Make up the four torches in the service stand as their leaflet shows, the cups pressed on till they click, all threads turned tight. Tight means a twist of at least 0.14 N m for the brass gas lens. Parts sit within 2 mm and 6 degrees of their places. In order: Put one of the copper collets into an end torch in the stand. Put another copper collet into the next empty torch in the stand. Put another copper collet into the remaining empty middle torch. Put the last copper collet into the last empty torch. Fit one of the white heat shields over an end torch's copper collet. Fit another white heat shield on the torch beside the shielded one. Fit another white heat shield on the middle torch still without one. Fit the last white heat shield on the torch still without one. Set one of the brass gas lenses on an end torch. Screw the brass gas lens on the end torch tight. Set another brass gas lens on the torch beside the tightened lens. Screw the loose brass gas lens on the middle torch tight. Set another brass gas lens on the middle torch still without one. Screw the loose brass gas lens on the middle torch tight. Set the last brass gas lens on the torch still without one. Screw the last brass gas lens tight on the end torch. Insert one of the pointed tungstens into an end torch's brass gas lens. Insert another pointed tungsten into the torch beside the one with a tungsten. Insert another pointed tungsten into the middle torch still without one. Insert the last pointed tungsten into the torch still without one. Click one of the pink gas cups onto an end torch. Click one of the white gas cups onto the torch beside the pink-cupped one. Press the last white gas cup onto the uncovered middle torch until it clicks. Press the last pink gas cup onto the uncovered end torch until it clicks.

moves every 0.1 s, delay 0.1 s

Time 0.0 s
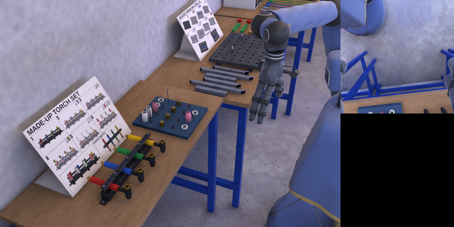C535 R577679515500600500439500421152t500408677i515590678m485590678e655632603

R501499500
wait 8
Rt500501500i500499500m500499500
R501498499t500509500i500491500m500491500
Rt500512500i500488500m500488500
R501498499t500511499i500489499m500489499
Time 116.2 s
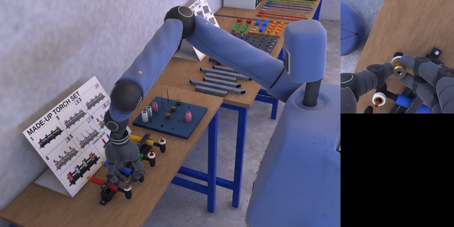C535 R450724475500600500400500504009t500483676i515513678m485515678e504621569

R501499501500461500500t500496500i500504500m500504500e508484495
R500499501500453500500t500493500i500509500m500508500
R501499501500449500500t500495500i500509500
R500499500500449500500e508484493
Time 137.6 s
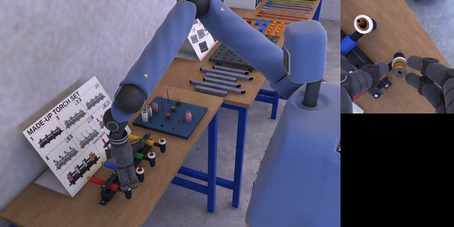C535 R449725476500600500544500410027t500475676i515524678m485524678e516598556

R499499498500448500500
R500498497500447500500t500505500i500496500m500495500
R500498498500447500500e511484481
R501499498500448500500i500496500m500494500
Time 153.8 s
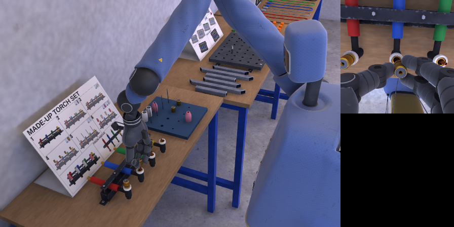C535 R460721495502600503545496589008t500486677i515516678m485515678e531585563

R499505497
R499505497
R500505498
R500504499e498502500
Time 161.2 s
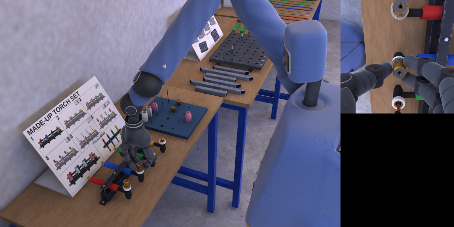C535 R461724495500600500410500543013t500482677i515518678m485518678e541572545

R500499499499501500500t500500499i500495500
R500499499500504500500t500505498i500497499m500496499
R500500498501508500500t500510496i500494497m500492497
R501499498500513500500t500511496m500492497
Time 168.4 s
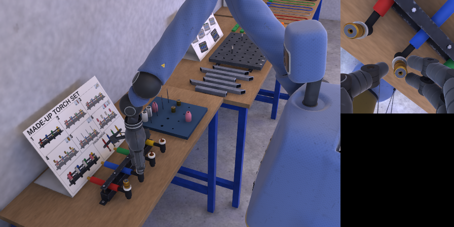C535 R460725494500600500469500595027t500475676i515524678m485524678e537576552

R502498500500448500500t500504500m500496500
R501499500500453500500t500504500i500496500m500496500e502498496
R501499500500460500500t500504500i500496500m500496500
R500500500500476500500t500504500i500496500m500496500
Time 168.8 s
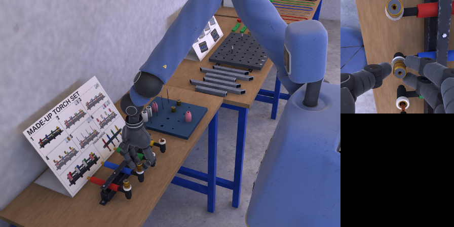C535 R461725494500600500414500551017t500480676i515520678m485520678e541572545

R500499499500493500500t500504500i500496500m500496500
R501499499500501500500t500499500i500496500m500496500
R501499499500503500500i500496500m500501500
R500499499500507500500i500499500m500501500
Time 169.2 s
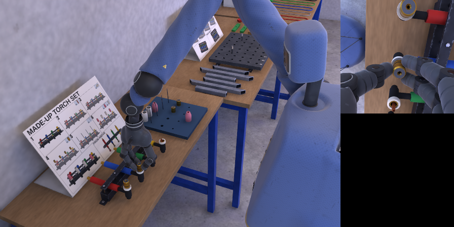C535 R460725495500600500408500540012t500482677i515516678m485517678e541572544

R500499498500514500500t500506499i500498499m500496499
R500499498500529500500t500511497i500495498m500492498
R500499498500544500500t500510497
R499499498500551500500t500510496i500494498m500492497
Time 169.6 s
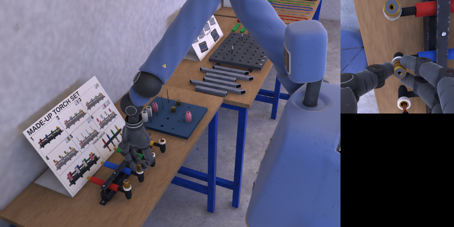C535 R460725495500600500425500566009t500484676i515514677m485516678e540573547

R499499499500553500500t500510495i500493497m500491496
R499499499500553500500t500512495i500492497m500490496e489514520
R499499499500553500500
R499499499501553500500t500512495m500491497
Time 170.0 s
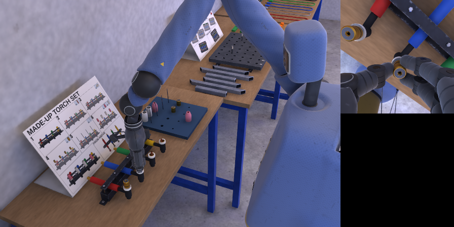C535 R460725494500600499493501600007t500484676i515513677m485515677e535579557

R499499499501552500500
R499499499500551500500e490515516
R500499500500550500500
R500499500500551500500
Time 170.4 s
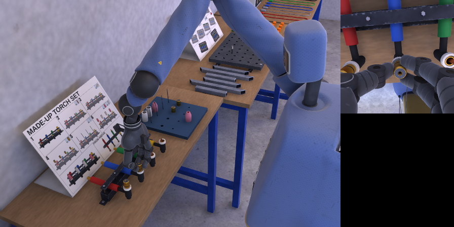C535 R459725495500600500564500576007t500484676i515513677m485515678e531586565

R500499500500551500500e490517516
R501499500500550500500
R501499500501550500500
R501499500500551500500e490517513
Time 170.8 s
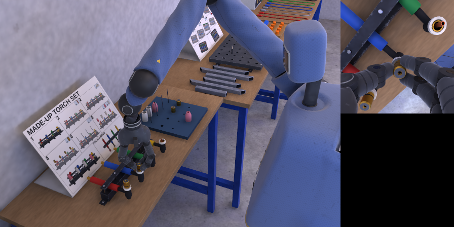C535 R459725495500600499599500512007t500484676i515513677m485515678e527592572

R501499500500551500500
R501499500500551500500
R501499499500551500500e491517510
R502499499500550500500
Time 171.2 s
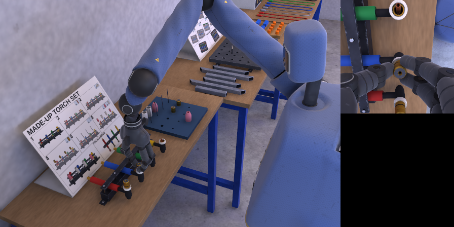C535 R459725496500600499580500440007t500484676i515513677m485515678e523599578

R502499499500549500500e495509505
R502500499500546499500e497506502
R502499498501544499500
R502499498500545500500
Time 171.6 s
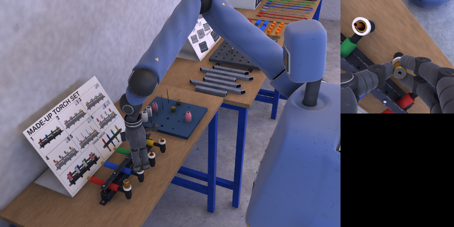C535 R460725496500600500523500403007t500484676i515513677m485515678e522603581

R502500498500547500500e493515509
R502500498500548500500
R501499497501548500500
R501499498500548500500e493515506
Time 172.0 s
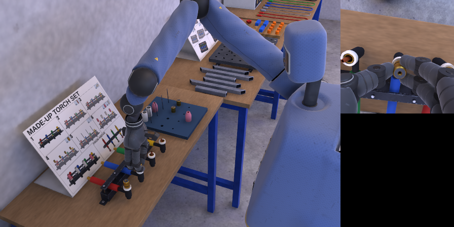C535 R460725496500600500455500411007t500484676i515513677m485515678e519609584

R501500497500549500500
R501500497500549500500
R501499497500548500500e493513504
R501500497500548500500
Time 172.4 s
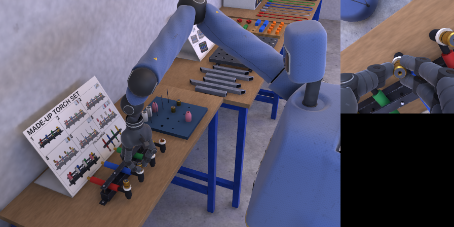C535 R461725495500600500407500463007t500484676i515513677m485515678e516616587

R500499498500536500500
R500499499500517500500
hold
hold
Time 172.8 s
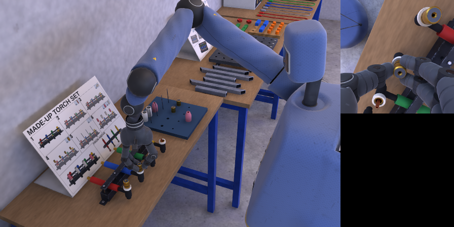C535 R461725495500600499400500504007t500484676i515513677m485515678e514619588

Ri500493497
Rt500507497i500496498m500495498
R500499499501502500500t500502499i500499499m500498499e502494496
R500499499501500500500t500499500i500501500m500501500e506484493
R500499499500486500500t500498500i500502500m500502500e509480492
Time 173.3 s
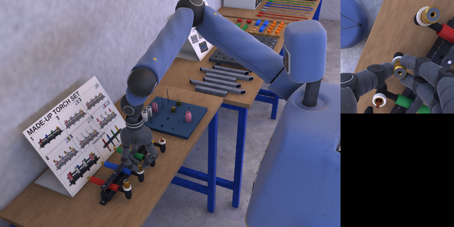C535 R461725495500600500400500505008t500484676i515514677m485515678e515618588

R501499500500471500500t500497500i500504500m500504500
R501500501500460500500t500496500i500505500m500505500e507487496
R500499500500454500500t500493500i500508500m500508500
R499499500500452500500i500508501e506487494
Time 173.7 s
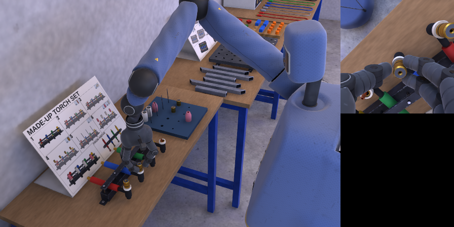C535 R461725496500600500408500461017t500479676i515519677m485519678e518611585

R499499500500452500500m500504500
R499499499500453500500i500502500m500501500e506488493
R499498499500454500500i500499500
R499498500500456500500i500499500e502495497
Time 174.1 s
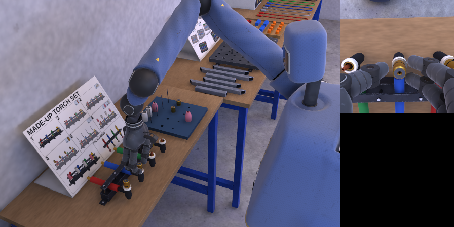C535 R460725496500600500456500410027t500475676i515525678m485524678e521605582

R499499500500455500500
R499500500500452500500
R499499498500450500500e506487489
R499498497500449500500
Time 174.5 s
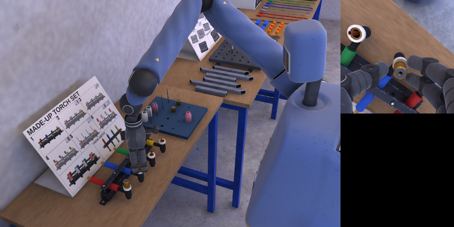C535 R460725496500600499523499403027t500475676i515524678m485524678e523601580

R499498498501449500500
R499499498500449500500e506486486
R499499498500449500500
R500499497500449500500
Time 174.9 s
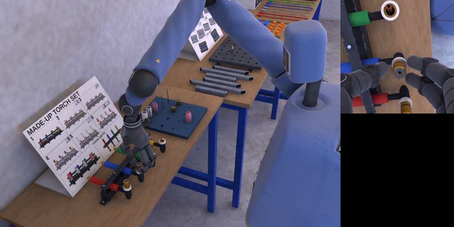C535 R459725496500600500578500437027t500475676i515524678m485524678e526595574

R500499497500450500500e507486485
R500499497500450500500
R500498497500449500500e508485484
R501499498500449500500
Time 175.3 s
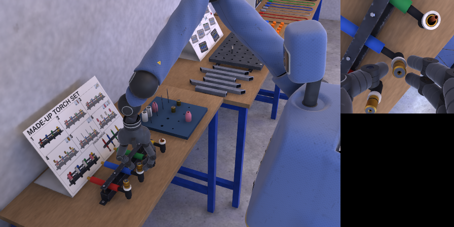C535 R459725495500600500599500517027t500475676i515524678m485524678e529588567

R501499498500450500500e509486484
R502499497499449500500
R502499497499448500500e509487482
R502499498500447500500
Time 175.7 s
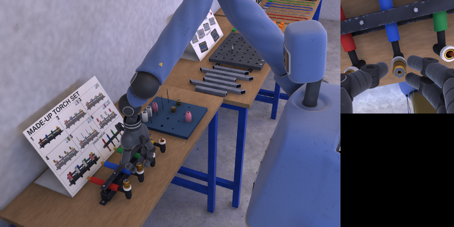C535 R459725494500600500560500580027t500475676i515524678m485524678e533582559

R502499499500447500500
R502499499500447500500e508488481
R501498499500447500500
R502499499500447500500t500504500i500495500m500496500e509489478
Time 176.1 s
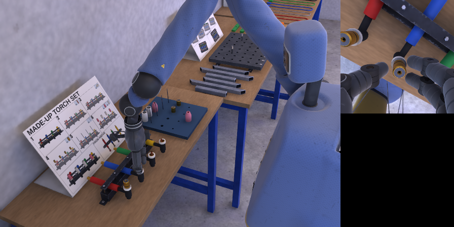C535 R460725495500600500485500599027t500475676i515524678m485524678e538576550

R502499500499447500500
R501498500499448500500t500504500i500495500m500496500
R501499500500453500500t500504500i500495500m500496500e501498496
R501499500500462500500t500504500i500495500m500496500
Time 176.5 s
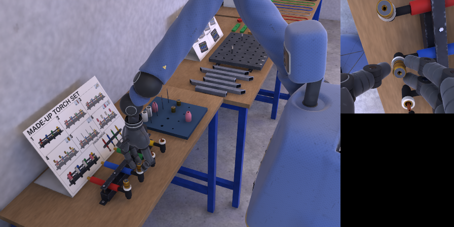C535 R460725495500600500420500560019t500479676i515519678m485520678e542571541

R501500500500480500500t500504500i500495500m500496500
R501499500500495500500t500504500i500495500m500495500
R501499498500502500500t500499500i500499500
R501499499500504500500t500501500m500499500
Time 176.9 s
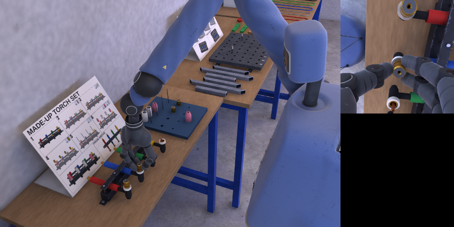C535 R460725495500600500408500539011t500482677i515515679m485516678e542571541

R501499499500508500500t500506498i500495498m500497498
R501499498500516500500t500510496i500492497m500494497
R500500498500532500500m500493497
R499499498500546500500t500509496i500491496m500492497
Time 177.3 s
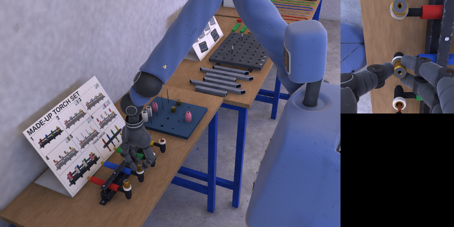C535 R461725495500600500417500555009t500484676i515515678m485515677e542571543

R499499498500552500500t500510496i500490496m500492497
R499499498501553500500t500511495i500489496m500492497e489513520
R499499498501553500500
R499499498500553500500e489514519
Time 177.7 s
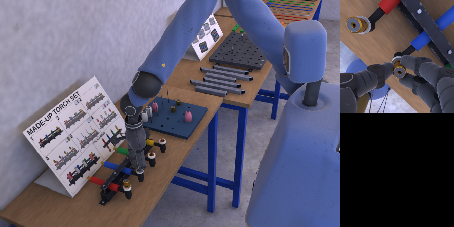C535 R460725494500600500478500598007t500484676i515514678m485514677e537576552

R499499499500553500500
R499499500500551500500
R499499500500551500500e489515518
R499499500500551500500
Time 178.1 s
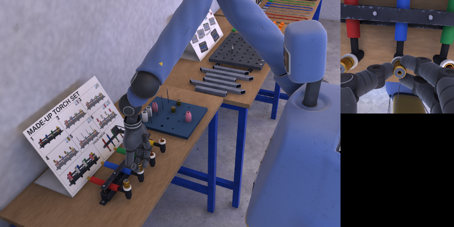C535 R459725495500600499552500585007t500484676i515514678m485514677e533583561

R500499500501551500500
R500499500501550500500
R500499500500550500500e491516515
R500499501500550500500
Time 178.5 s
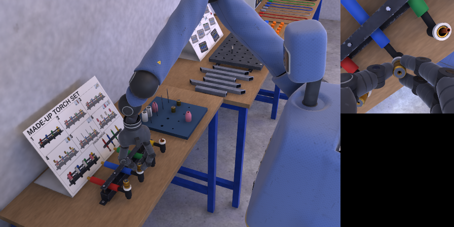C535 R459725495500600500596500526007t500484676i515514678m485514677e529589568

R501499501500551500500
R501499501500551500500e491517514
R501499500501551500500
R502499500501551500500
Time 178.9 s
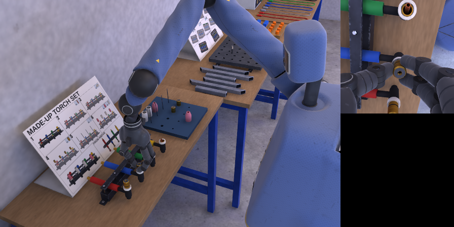C535 R459725496500600499588500453007t500484676i515514678m485514677e525596575

R502499500500551500500e492516512
R502499500500548500500
R502499500500545500500e494512508
R502499499500544500500e497507504
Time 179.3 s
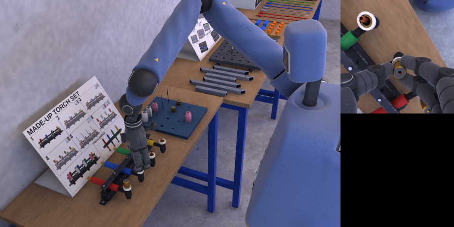C535 R459725496500600500535500406007t500484676i515514678m485514677e522602580

R502499499500545500500
R502499499500547500500e494512506
R502499498500548500500
R502499498501549500500
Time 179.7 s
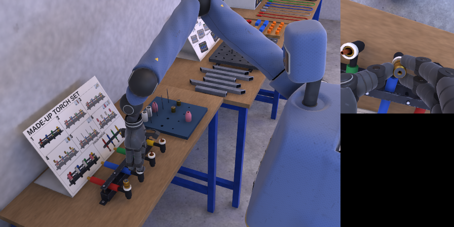C535 R460725496500600500468499405007t500484675i515514678m485514677e521606583

R502499498500549500500e493515506
R502500497500548500500
R502499497500548500500
R501499497500549500500i500489495m500494498e493514505
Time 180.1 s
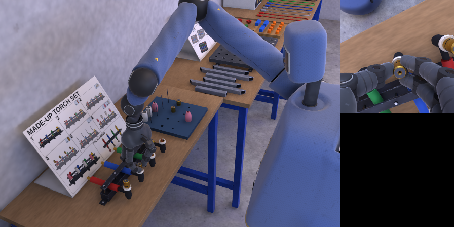C535 R460725496500600500413499450007t500484675i515514678m485514677e518612586

R501499497500547500500
R501499497500532500500
R501499498500513499500
Rt500510496i500490496m500495498
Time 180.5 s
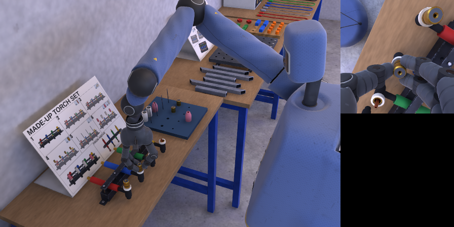C535 R461725495500600499400500503007t500484675i515514678m485514677e515617588

R501499499501500500500t500508497i500491497m500496499
Rt500509497m500495499
R501499499500500500500t500508497
R500499499500501500500t500503498i500496498m500498499e502497499
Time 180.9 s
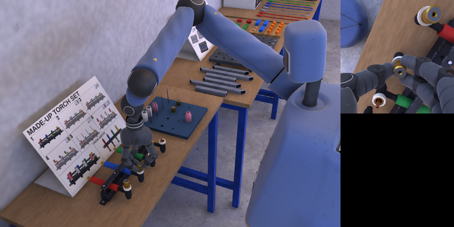C535 R461725495500600500400500504008t500484676i515514678m485514678e515617587

Rt500499500i500500499m500500499e504490496
R501499499500490500500t500498500i500502500m500502500e508481492
R501500499500476500500t500497500i500503500m500503500
R500499500500463500500t500496500i500504500m500505500e507487494
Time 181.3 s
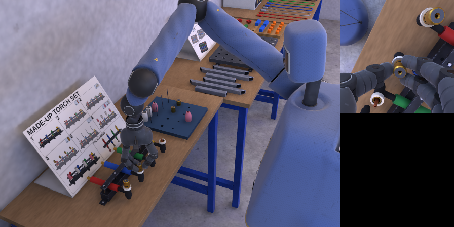C535 R461725495500600500400500494011t500482676i515517678m485515677e517612585

R499499500500455500500t500494500i500507500m500508500
R499499500500451500500i500508500m500509501e507486493
R500499500500450500500t500496501i500505500m500505501
R499498500500451500500i500502500
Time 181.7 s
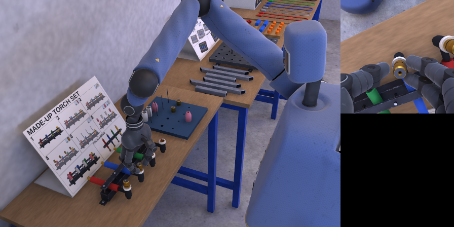C535 R460725496500600500419500441023t500477676i515523678m485522677e520606582

R499499500500453500500e502496497
R499499499500455500500t500499500
R499499499500455500500
R499499499500452500500e505486489
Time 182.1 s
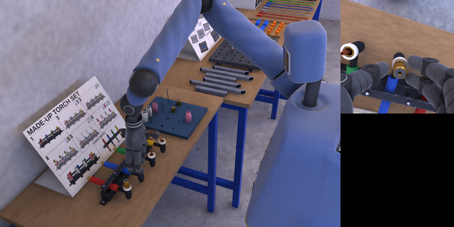C535 R460725496500600500485500401027t500475677i515525678m485524678e522603580

R499499498500450500500
R499498498500450500500
R499499498500450500500e506487486
R499499499500450500500
